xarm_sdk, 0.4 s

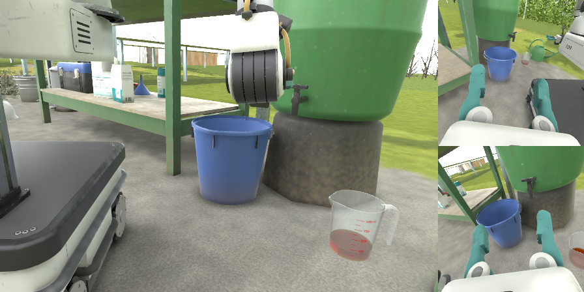R 25 -512 427, 94 -32 -7, -32 -95 -1, 72. L 416 110 505, -11 -99 -7, -98 12 -14, 72. Camera -507 -368 453, 95 -11 -29, -10 -99 4
right.set_servo_cartesian([25.0, -512.2, 426.9, -175.3, -86.0, -23.4])
right.set_gripper_position(850)
left.set_servo_cartesian([416.1, 109.6, 504.9, -117.3, -81.1, -159.4])
left.set_gripper_position(850)

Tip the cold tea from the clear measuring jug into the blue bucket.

right.set_servo_cartesian([24.9, -512.5, 388.3, -175.7, -86.0, -23.1])
left.set_servo_cartesian([416.1, 109.9, 466.2, -117.1, -81.1, -159.6])
